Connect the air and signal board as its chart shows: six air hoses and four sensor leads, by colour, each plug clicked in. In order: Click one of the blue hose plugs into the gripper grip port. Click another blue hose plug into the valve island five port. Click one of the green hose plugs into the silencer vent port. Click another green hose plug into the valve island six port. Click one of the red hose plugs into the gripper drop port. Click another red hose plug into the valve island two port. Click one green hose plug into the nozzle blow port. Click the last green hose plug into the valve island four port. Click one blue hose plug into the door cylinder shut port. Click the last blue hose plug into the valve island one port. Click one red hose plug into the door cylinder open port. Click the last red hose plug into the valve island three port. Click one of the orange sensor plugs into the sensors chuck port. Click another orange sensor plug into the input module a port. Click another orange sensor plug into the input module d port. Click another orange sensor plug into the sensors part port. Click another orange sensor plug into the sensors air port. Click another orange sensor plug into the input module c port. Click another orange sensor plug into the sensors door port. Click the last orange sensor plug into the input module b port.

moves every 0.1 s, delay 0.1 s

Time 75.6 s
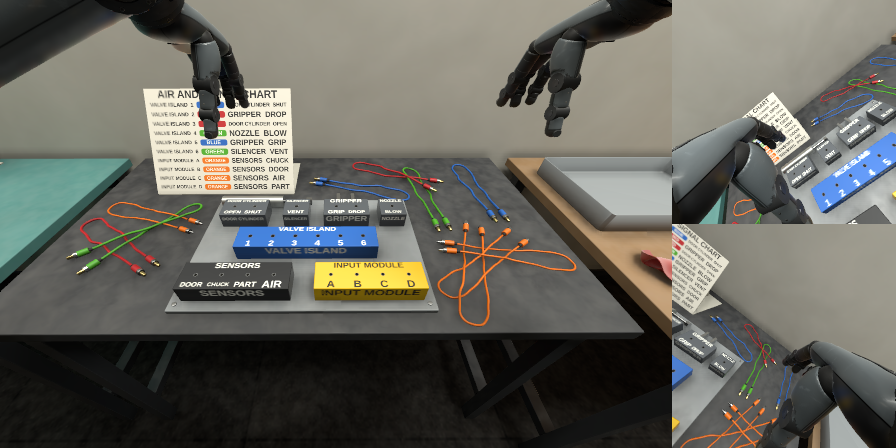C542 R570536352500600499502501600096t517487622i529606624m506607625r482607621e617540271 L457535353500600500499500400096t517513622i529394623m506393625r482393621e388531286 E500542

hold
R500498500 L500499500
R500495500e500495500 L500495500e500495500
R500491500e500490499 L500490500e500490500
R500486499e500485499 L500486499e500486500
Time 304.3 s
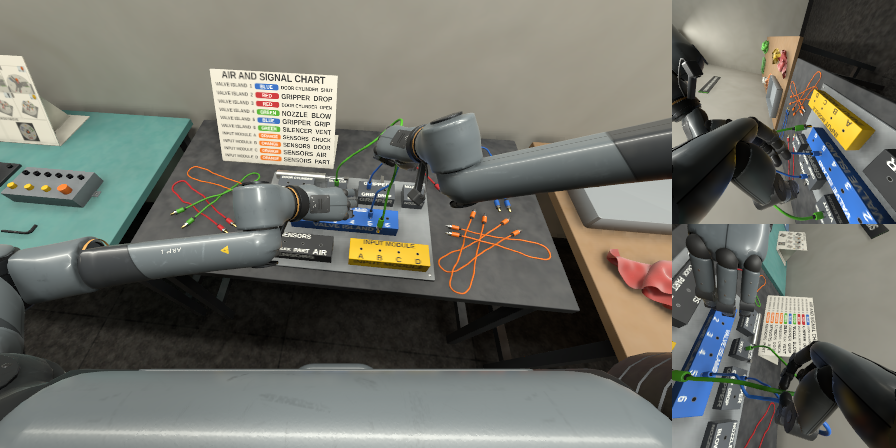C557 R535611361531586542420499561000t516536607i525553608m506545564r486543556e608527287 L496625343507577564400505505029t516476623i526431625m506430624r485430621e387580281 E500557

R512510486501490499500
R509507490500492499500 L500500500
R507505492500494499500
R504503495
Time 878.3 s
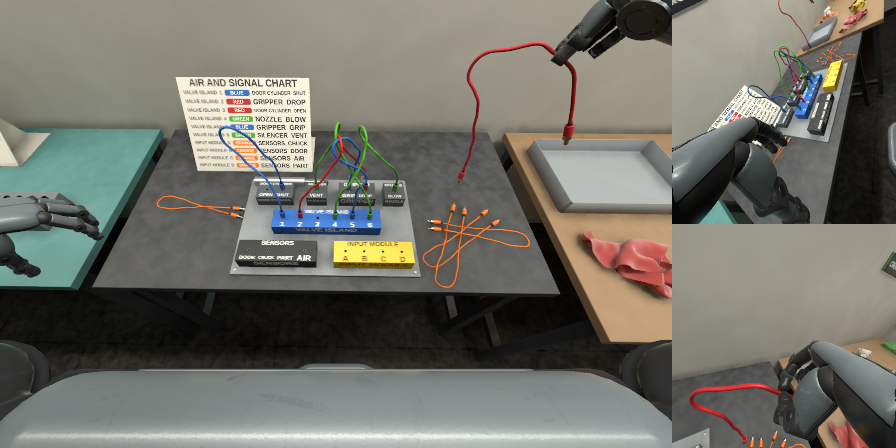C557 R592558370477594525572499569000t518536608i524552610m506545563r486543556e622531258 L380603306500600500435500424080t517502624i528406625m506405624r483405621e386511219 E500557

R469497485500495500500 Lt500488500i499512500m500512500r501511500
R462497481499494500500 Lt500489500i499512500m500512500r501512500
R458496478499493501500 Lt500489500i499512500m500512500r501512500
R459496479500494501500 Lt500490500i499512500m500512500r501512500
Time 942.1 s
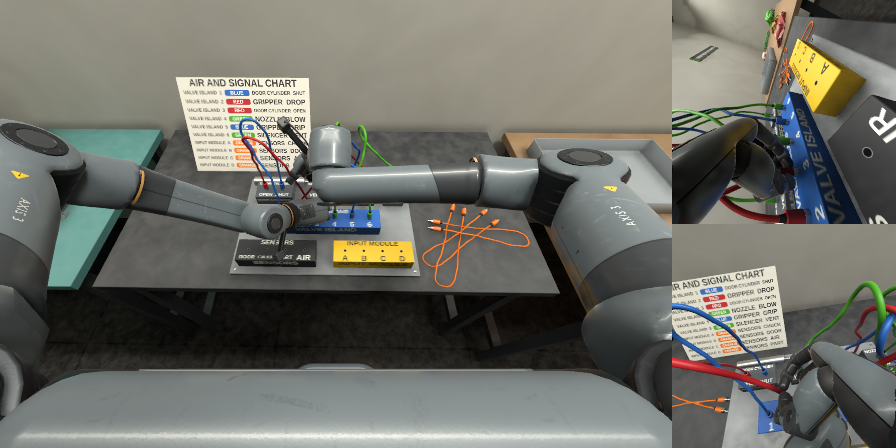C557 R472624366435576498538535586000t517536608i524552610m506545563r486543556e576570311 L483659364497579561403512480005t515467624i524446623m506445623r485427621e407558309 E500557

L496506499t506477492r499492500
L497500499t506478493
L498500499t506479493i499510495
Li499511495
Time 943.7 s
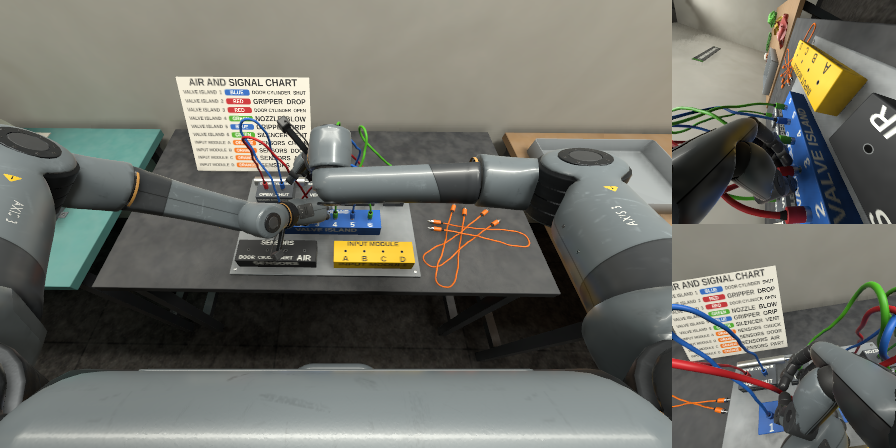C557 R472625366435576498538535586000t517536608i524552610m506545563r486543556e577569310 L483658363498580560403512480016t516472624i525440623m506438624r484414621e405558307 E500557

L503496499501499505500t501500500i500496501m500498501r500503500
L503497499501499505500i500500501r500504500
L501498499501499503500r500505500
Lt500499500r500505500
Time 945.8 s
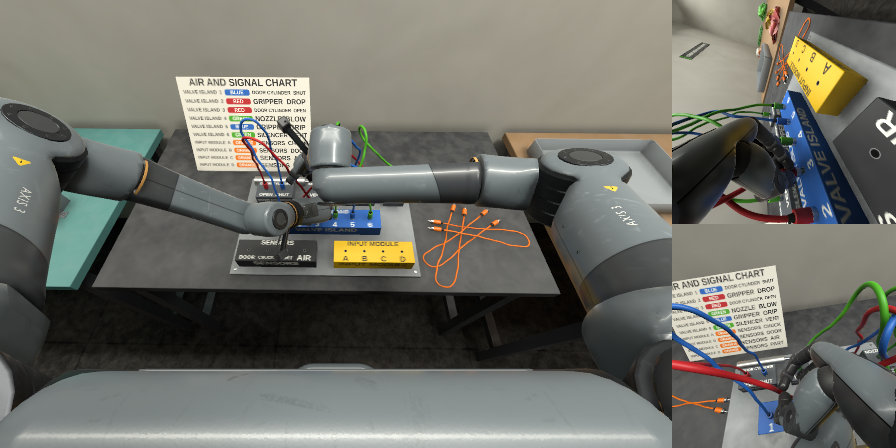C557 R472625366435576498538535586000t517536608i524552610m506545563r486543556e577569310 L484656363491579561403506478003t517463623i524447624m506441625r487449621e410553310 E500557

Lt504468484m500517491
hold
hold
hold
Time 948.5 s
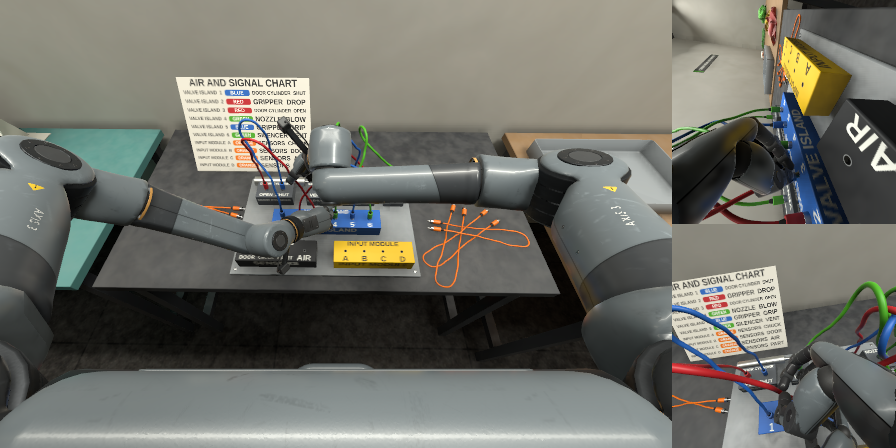C557 R472625366435576498538535586000t517536608i524552610m506545563r486543556e577570310 L484659361495569572403512481000t516459623i524450622m506445624r485421621e406563307 E500557

L497505507491498504500t503484494
L500506507494496508500
L501508505499496510500
L501509503504497508500
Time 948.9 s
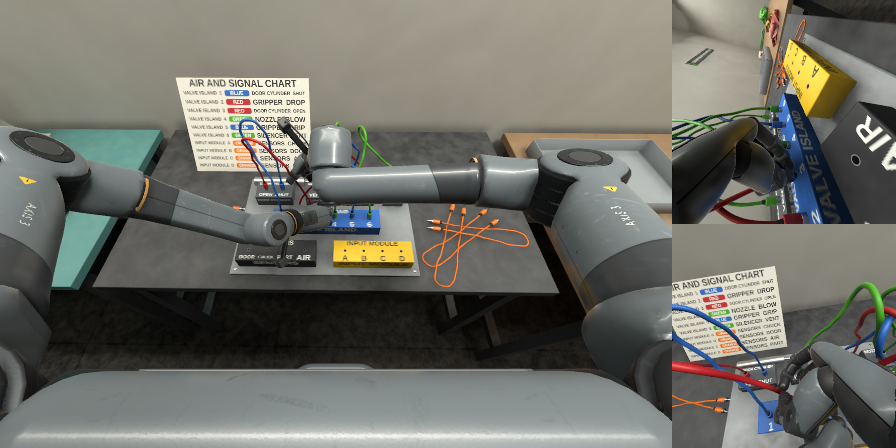C557 R472625366435576498538535586000t517536608i524552610m506545563r486543556e577570311 L484660362491576564403507479000t516459623i524450622m506444623r484419621e408559310 E500557

L498509502504500501500e497513496
L494507502502502495500
L493506502501502496500m500511494
L495504503
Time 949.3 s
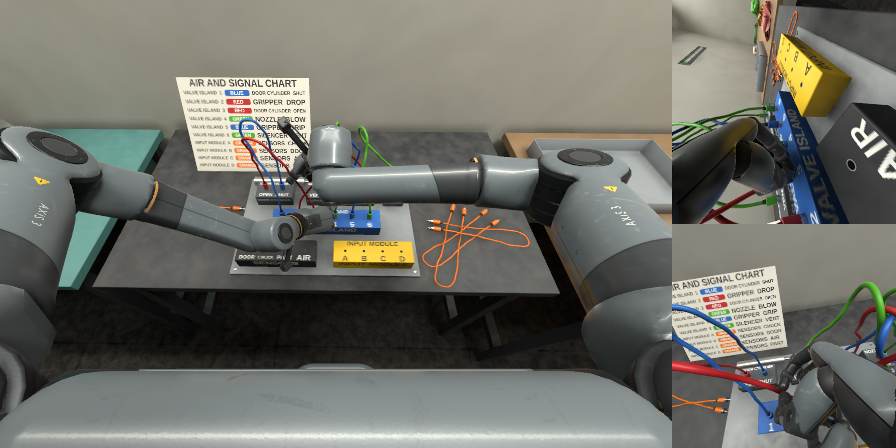C557 R472625366435576498538535586000t517536608i524552610m506545563r486543556e576570310 L484661361489573568403505478000t516459623i524450622m506445623r484419621e408561309 E500557

L496499504
L497493504499499500500
Rt501507497 L498492504m500513493
hold
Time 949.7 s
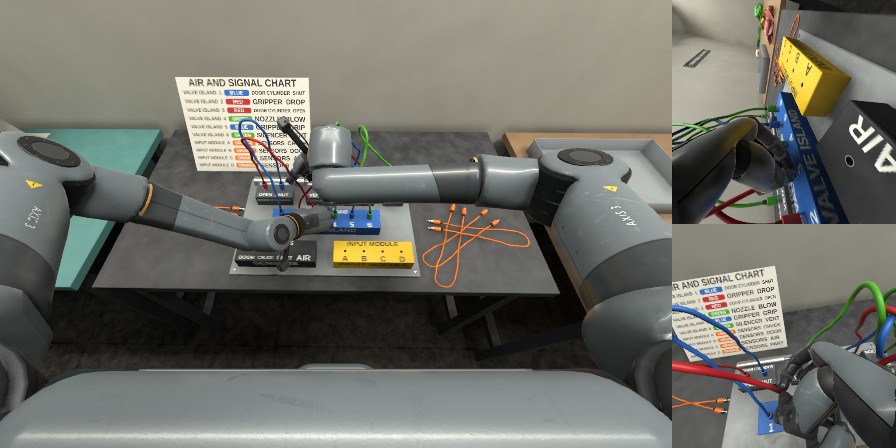C557 R472625366435576498538535586000t517536608i524552610m506545563r486543556e576569309 L484660361490573567402506479000t517459623i524449622m506444623r484419621e407561307 E500557

hold
hold
hold
hold
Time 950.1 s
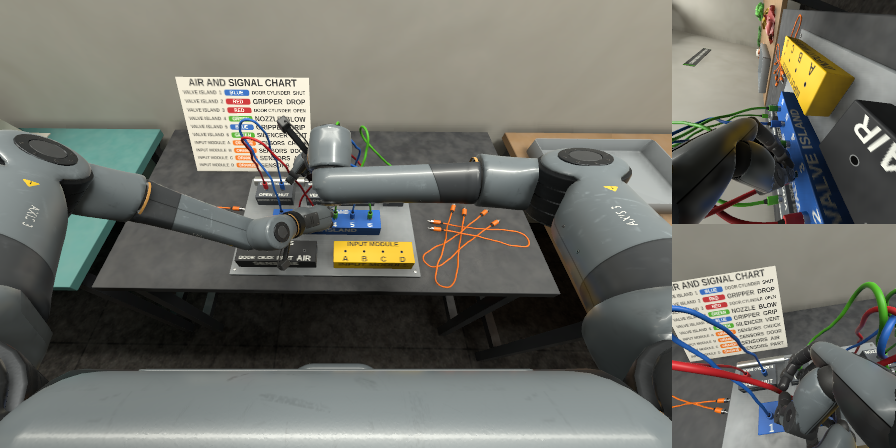C557 R472625366435576498538535586000t517536608i524552610m506545563r486543556e577569310 L484659361490573567402507479000t518458623i524449622m506447622r484419621e407561308 E500557

hold
hold
L500501500
hold
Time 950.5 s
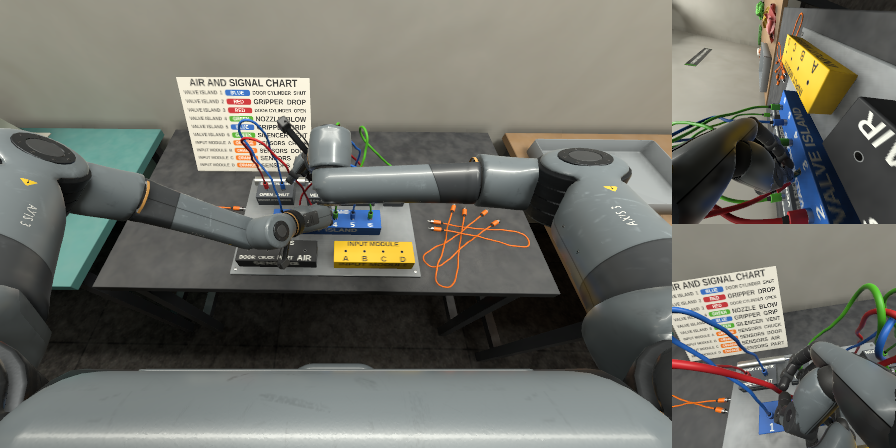C557 R472625366435576498538535586000t517536608i524552610m506545563r486543556e577569310 L484658362490573568403507479000t517457623i524448622m506451620r484419621e407560308 E500557

hold
hold
hold
L501502500t501502500i501494502m500491505r501512501
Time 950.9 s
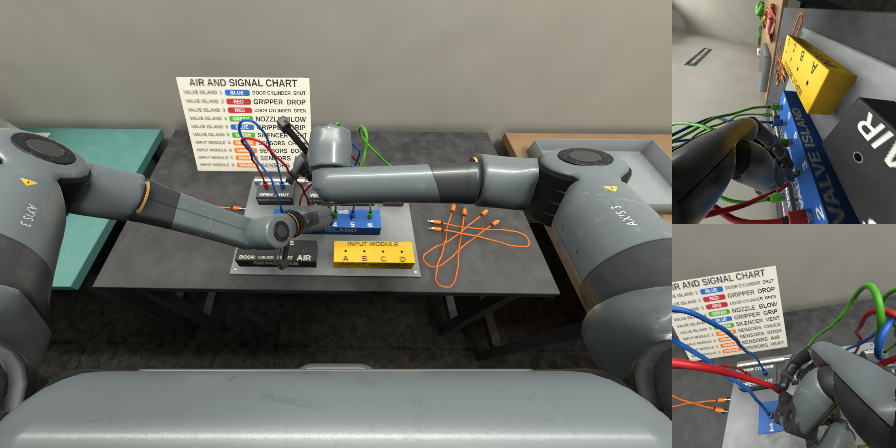C557 R472625366435576498538535586000t517536608i524552610m506545563r486543556e577569310 L484659362490573568403507478000t516457623i524448622m506451620r484419621e407560308 E500557

L501504499t500513501i501488502m500488504r501512500
Lt500517501i501485502m500483504r501512499
Lm500487502
Lm500492501
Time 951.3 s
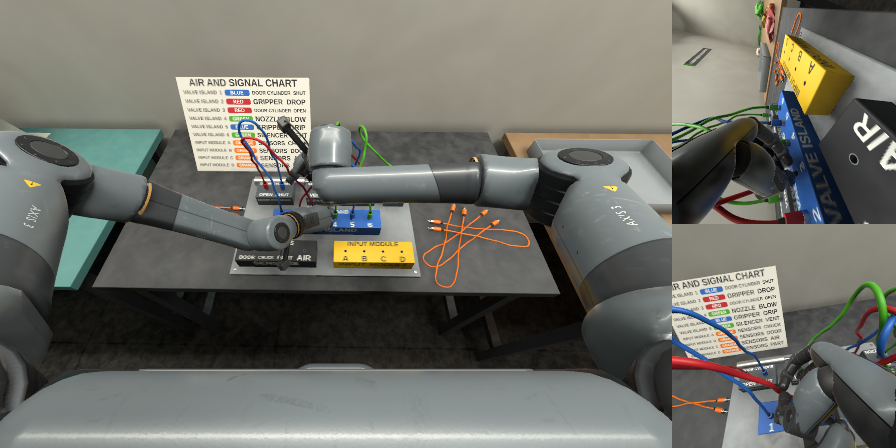C557 R472625366435576498538535586000t517536608i524552610m506545563r486543556e577569310 L484660361490573568403507478010t517466623i525438624m506440624r485430621e407561308 E500557

L500498499499500500500t500502500m500497500r500501500
L500495499497500499500
L500492500495500499500
L500488500493500499500
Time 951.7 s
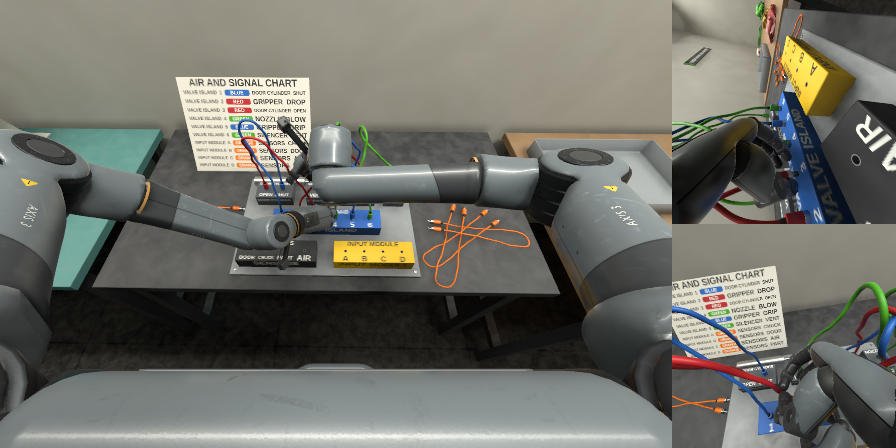C557 R472625366435576498538535586000t517536608i524552610m506545563r486543556e577569310 L484659361490574566403507478024t517474624i525432625m506433624r486432621e407560308 E500557

L500486499491500499500
L500489499492500499500
L500492500494500499500
L500495500
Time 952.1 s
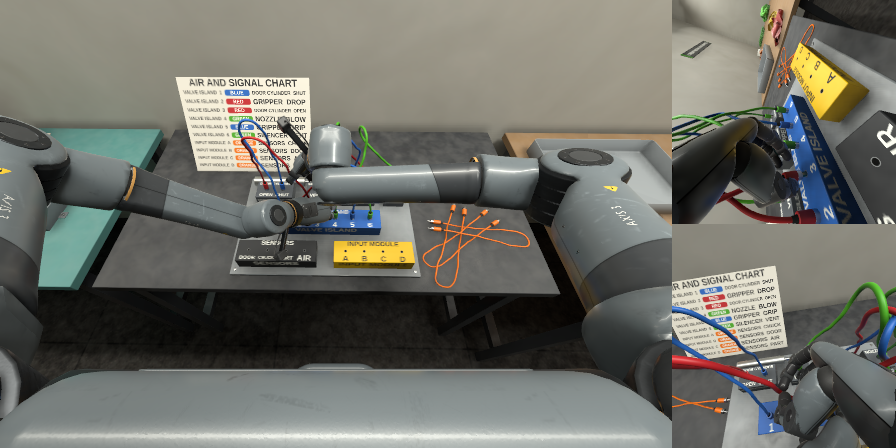C557 R472625366435576498538535586000t517536608i524552610m506545563r486543556e577569310 L484654360492581557403506478024t517474624i525432625m506433624r486433621e405554307 E500557

L500498501499500500500
L500500500
hold
L500500500
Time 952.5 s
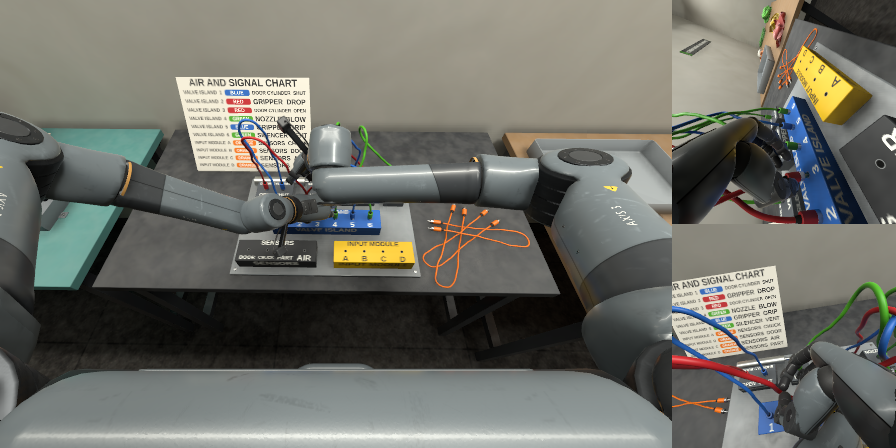C557 R472625366435576498538535586000t517536608i524552610m506545563r486543556e577569310 L484653360492583555403505478024t517474624i525432625m506433624r486433621e405553307 E500557

L498504504
L497507507
L497507507501500501500
L498505506
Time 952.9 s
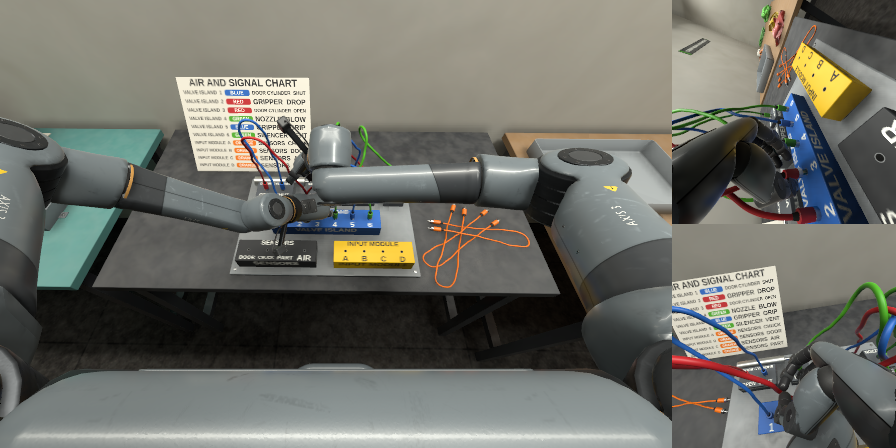C557 R472625366435576498538535586000t517536608i524552610m506545563r486543556e577569310 L483655363492583555403505477024t517474624i525432625m506433624r486433621e405555307 E500557

L500503503
hold
hold
hold
Lt500494500i500505500m500505500r500504500
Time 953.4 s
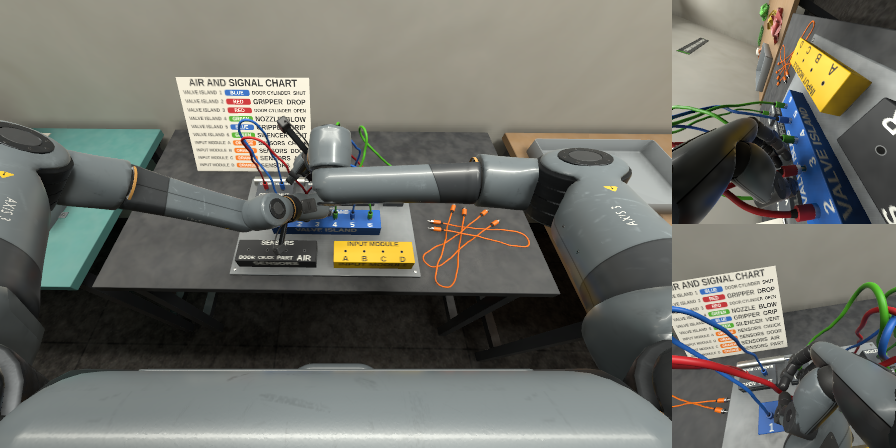C557 R472625366435576498538535586000t517536608i524552610m506545563r486543556e577569310 L483656364491583556403505478024t517474624i525432625m506433624r486433621e405556307 E500557

hold
Li500505500r500505500
Lt500495500i499505500m500505500r500505500
Lt500496500i499505500m500505500r500505500
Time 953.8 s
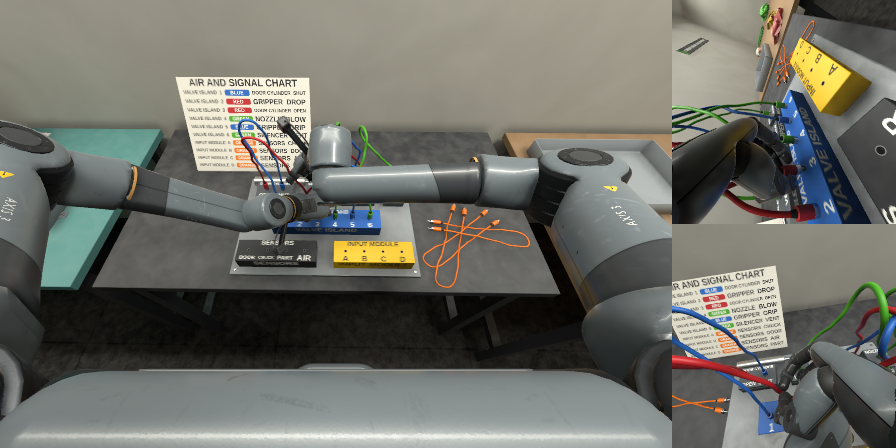C557 R472625366435576498538535586000t517536608i524552610m506545563r486543556e577569310 L483656364491583556403505478014t517468624i525437625m506437624r486437621e405556307 E500557

Lt500495500i499506500m500505500r500505500
Lt501500500i500501500m500505500r500505500
Lt501491497i500505498m500501499r501506500
Lt503476491i499512495m500505497
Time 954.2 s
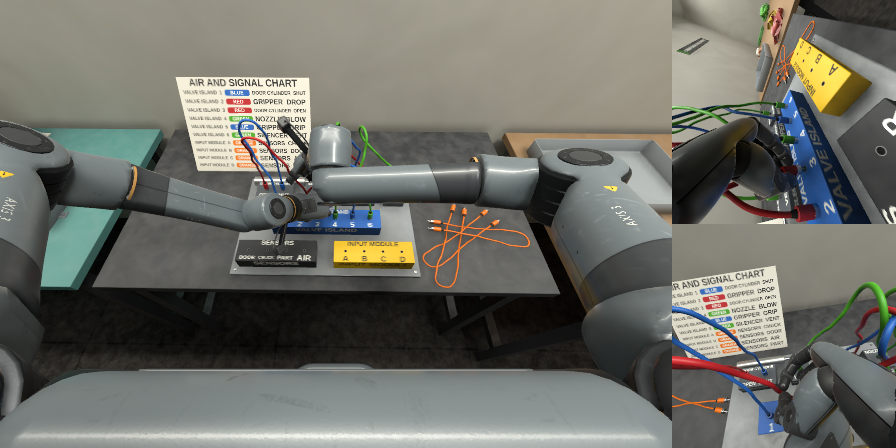C557 R472625366435576498538535586000t517536608i524552610m506545563r486543556e577569310 L483656364491583556403505478010t517468624i525440625m506442625r487443621e405556307 E500557

Lt505464482i498520491m500508495
Lt505464481i498522490m500511495
Li498523490m500512494
Lt506467483m500513494
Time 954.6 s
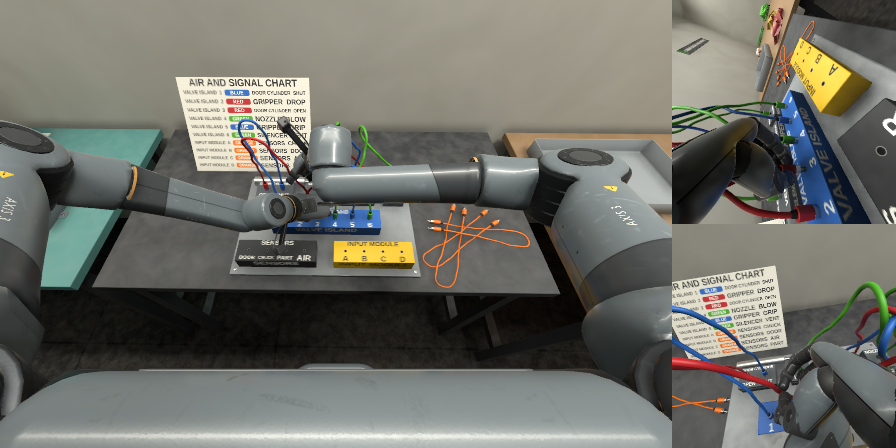C557 R472625366435576498538535586000t517536608i524552610m506545563r486543556e577569310 L483656364491583556403505478005t515462622i525441625m506440625r487447621e405556307 E500557

hold
hold
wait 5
Lt505479492i499512495m500514492r499493499
Lt505478491
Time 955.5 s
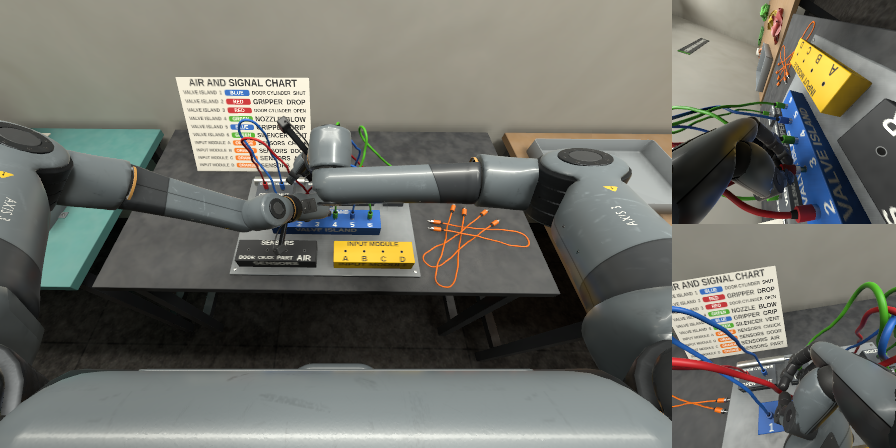C557 R472625366435576498538535586000t517536608i524552610m506545563r486543556e577569310 L483656364491583556403505478005t515462623i525441625m506440625r487447621e405556307 E500557

Li499513495r499492499
Lm500513494r499490501
L500500500t503477491i499513495r499489501
Lm500512494r499488501
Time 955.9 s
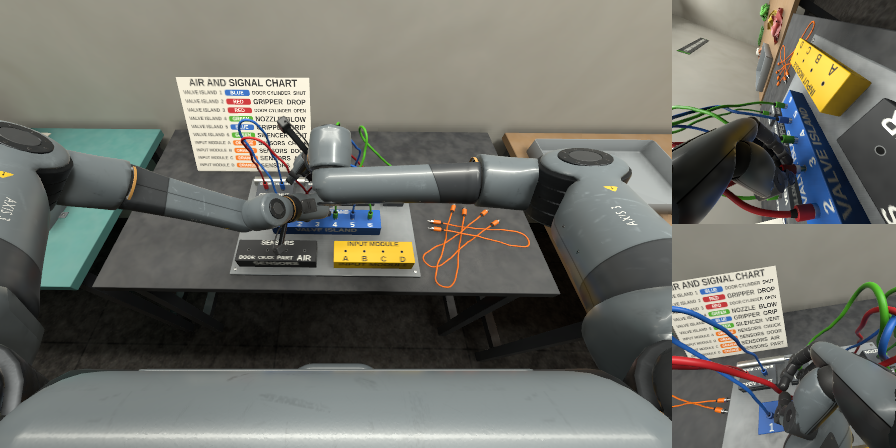C557 R472625366435576498538535586000t517536608i524552610m506545563r486543556e577569310 L483656364491583556403505478006t517463623i525440625m506441624r486436620e405556307 E500557

Lr499489501
hold
hold
L500505497505501498500e495511495
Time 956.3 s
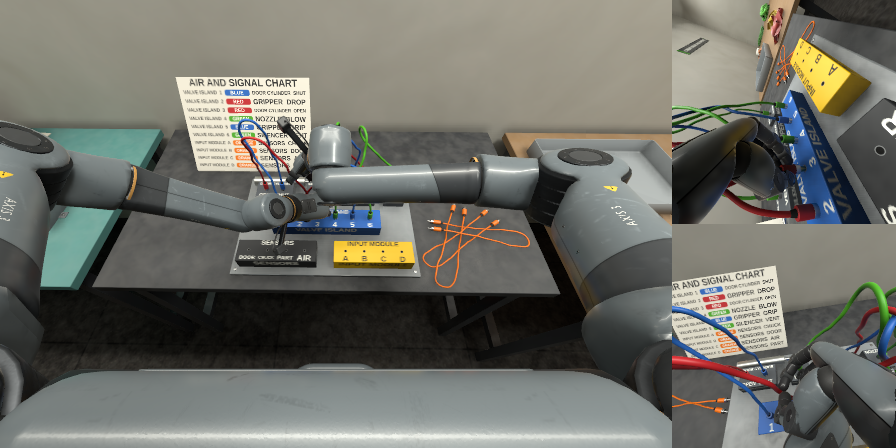C557 R472625366435576498538535586000t517536608i524552610m506545563r486543556e577569310 L483656364491583556403505478006t516464623i525440625m506442624r485423621e405556307 E500557

L499509495509502497500e492521491
L499508497503500499500
L501507501496499502500
L503508500499499505500
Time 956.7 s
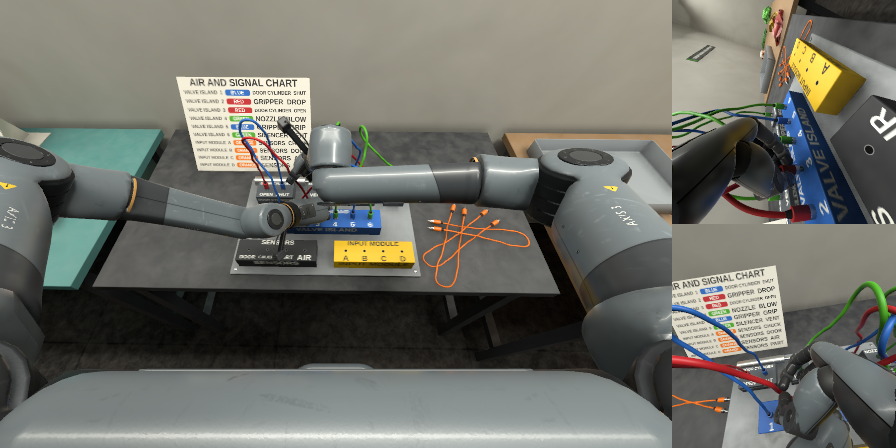C557 R472625366435576498538535586000t517536608i524552610m506545563r486543556e577569310 L483657364493579561403508479006t515464623i525441624m506442624r485423622e404560306 E500557

L503509497505499506500
Ri499492495 L501509495508500501500
L498509494508502495500
L495509496503504491500e487518487
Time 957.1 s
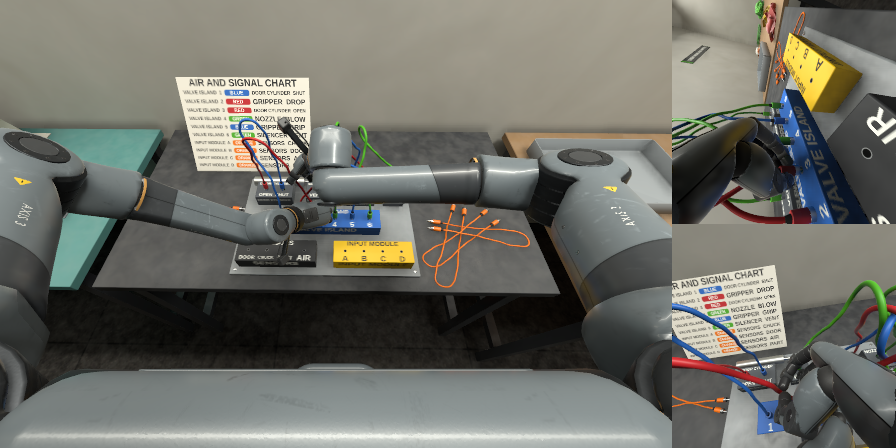C557 R472625366435576498538535586000t517536608i524552610m506545563r486543556e576570310 L483658363491574567403507478006t514465623i524442624m506441624r485423622e406560308 E500557

L494510498497504491500e489513489
L494510500492503495500t506477491r500496499
R500499501 L496511502488501499500
L499511502489499505500t506478492i499512495
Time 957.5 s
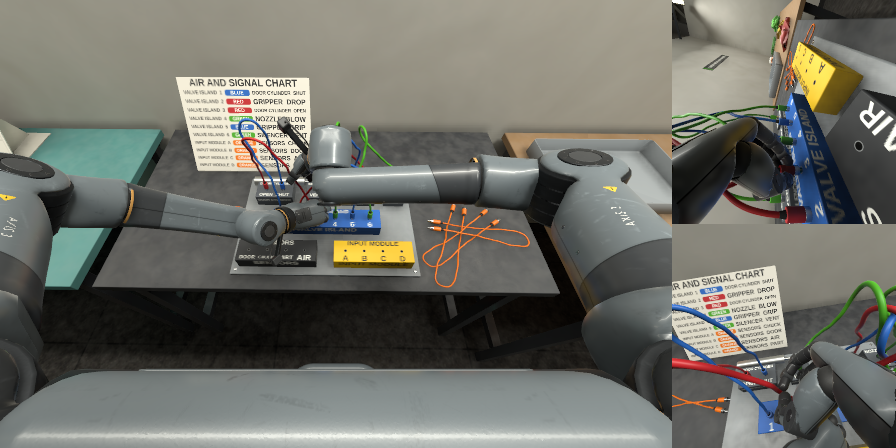C557 R472625366435576498538535586000t517536608i524552610m506545563r486543556e577570310 L483658364502576565403517483006t513464623i525442624m506441624r485421621e401564304 E500557

L502513500493497509500
L503514498499497510500t506478492
L501515496503498509500t506478492
L498515496503500502500
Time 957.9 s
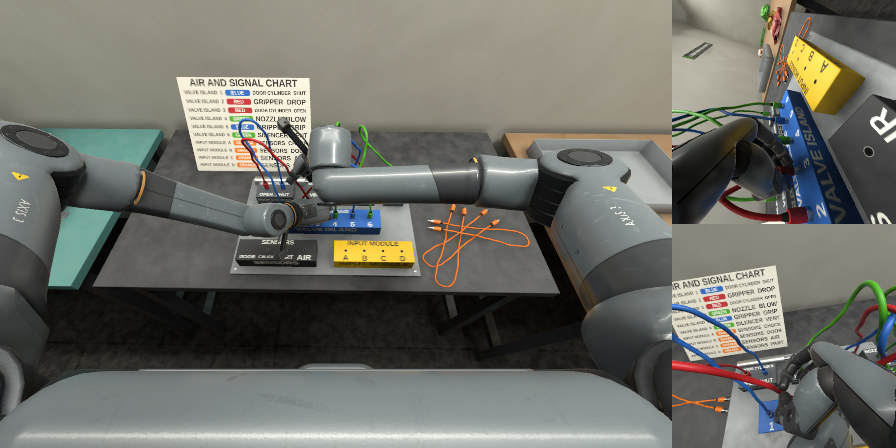C557 R472625366435576498538535586000t517536608i524552610m506545563r486543556e577570310 L484659364491579561403506478006t512465623i524444623m506442623r484419621e407558309 E500557

L495513497502502495500e492517492
Le492515492
L495511498498501499500
L497505498
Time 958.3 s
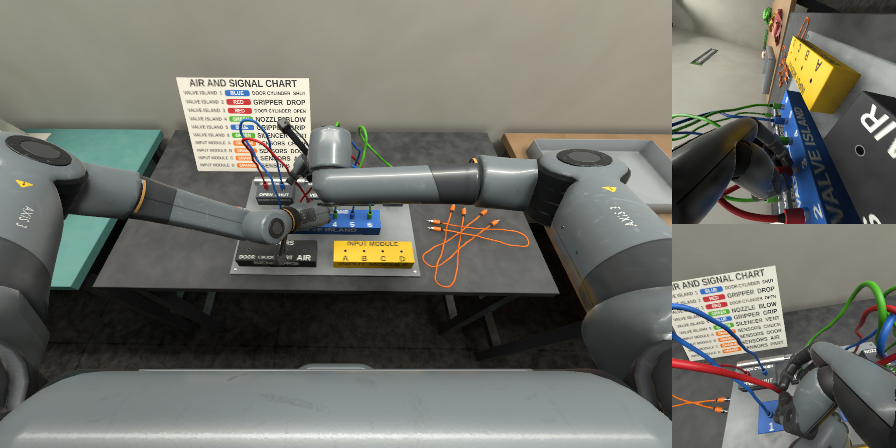C557 R472625366435576498538535586000t517536608i524552610m506545563r486543556e577570310 L483659364495576565403511480005t511465623i524445623m506441623r484419621e406561308 E500557

L498500498
L498500498
L498500498
hold
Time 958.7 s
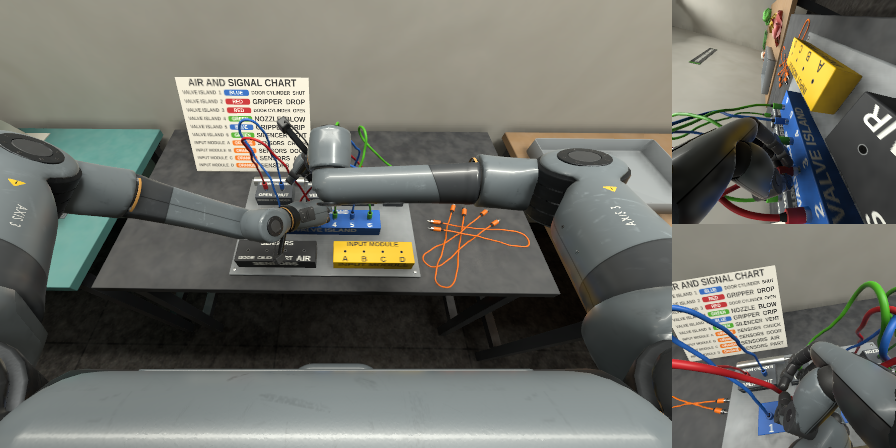C557 R472625366435576498538535586000t517536608i524552610m506545563r486543556e577569309 L483659362495577563403510480006t512465623i524444623m506441624r484419621e405560306 E500557

hold
R502502502 L499501498
R505506506
R506509507
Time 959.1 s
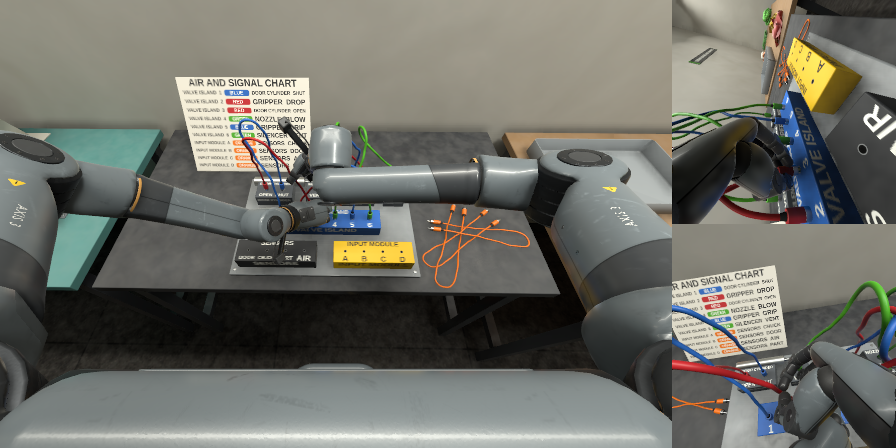C557 R472626367435576498538535586000t517536608i524552610m506545563r486543556e577570309 L483659363495577563403510480006t512465623i524444623m506441624r484419621e405560306 E500557

R506510507
R505508505e501499500
R504506503
R502503502
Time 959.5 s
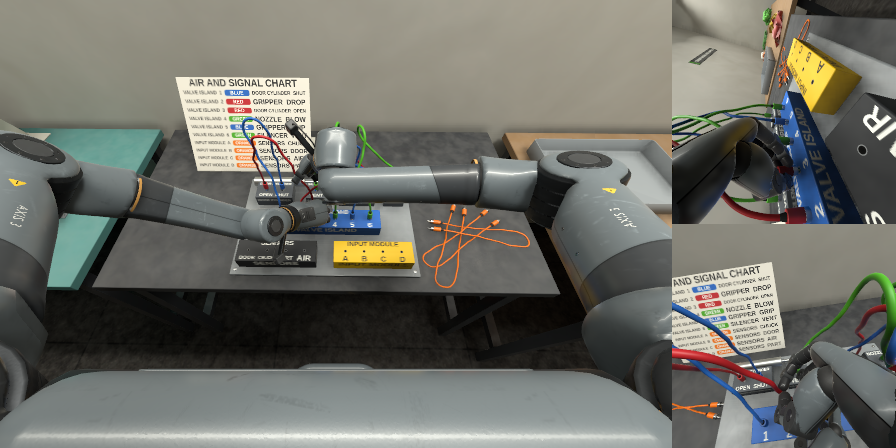C557 R475629370435576498538535586000t517536608i524552610m506545563r486543556e577570309 L483659363495577563403510480006t512465623i524444623m506441624r484419621e405560307 E500557

R501502501
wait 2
L499501500t505483495i499508497m500509496
L499500501t502494499i500503499m500503499
Lt500501500i500499500m500499500
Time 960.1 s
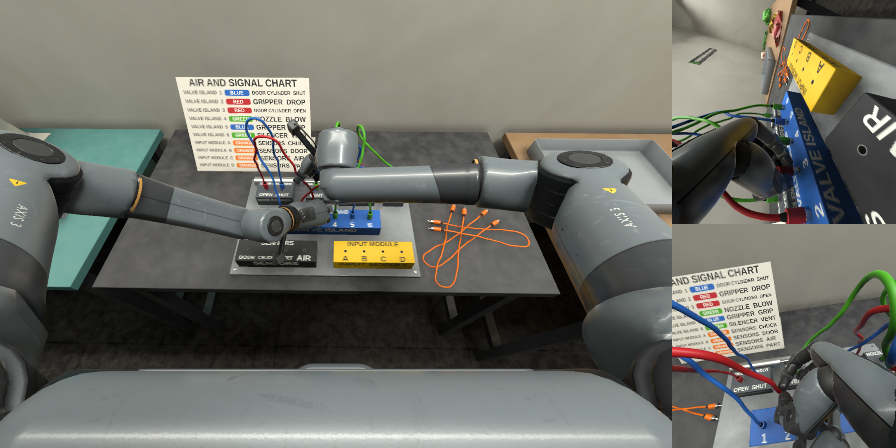C557 R475629370435576498538535586000t517536608i524552610m506545563r486543556e577570309 L483659363495577563403510480006t512465623i524444623m506441624r484419621e405560307 E500557

Lt500501500i500499500m500499500r500498500
Lt500502500i500498500m500498500r500497500
Lt500502500i500498500r500496500
L500499501t501505499i500495500m500496499r500496500
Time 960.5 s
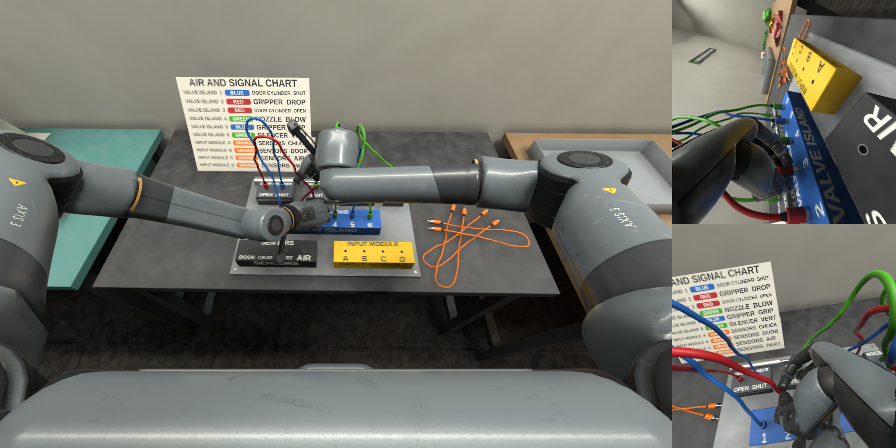C557 R475629370435576498538535586000t517536608i524552610m506545563r486543556e577570309 L483659363495577563403510480010t512467624i525442623m506438625r484417621e405560307 E500557

L500498501t503505500i501493501m500496500r500498500
L500497501t504504500i501492501m500496500r500501500
Li501493501m500499500r500503500e502496502
Lt502500500i500497501r500504500
